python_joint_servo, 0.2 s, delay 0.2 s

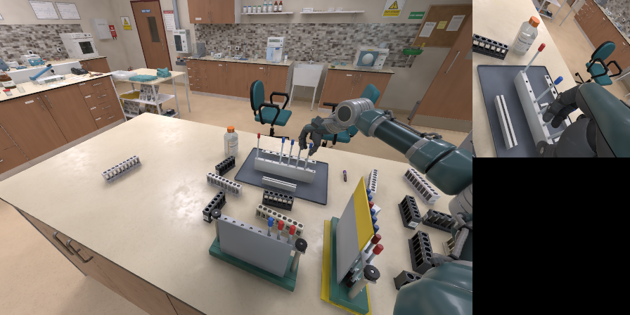R joints 99 87 -93 80 90 -56 1, 527 -570 264, 5 1 -100, 99 -15 5, 25, tips 15 27 125, 23 67 125, 6 67 125, -10 40 66, -21 39 59. Torso joints 899. Base. Head -29 35. Camera 129 -50 656, 71 -39 -58, -48 -88 0
arm.servo_j([1.725, 1.521, -1.623, 1.389, 1.564, -0.973, 0.018])
arm.gripper.move(0.025)
arm.move_thumb(0.015, 0.027, 0.125)
arm.move_index(0.023, 0.067, 0.125)
arm.move_middle(0.006, 0.067, 0.125)
arm.move_ring(-0.010, 0.040, 0.066)
arm.move_little(-0.021, 0.039, 0.059)
torso.move(0.899)
base.move(0.000, 0.000, 0.000)
head.move(-0.499, 0.619)

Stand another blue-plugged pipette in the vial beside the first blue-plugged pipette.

arm.servo_j([1.826, 1.338, -1.804, 1.130, 1.310, -0.962, 0.495])
arm.move_thumb(0.015, 0.026, 0.125)
arm.move_middle(0.005, 0.067, 0.125)
torso.move(0.897)
head.move(-0.497, 0.617)
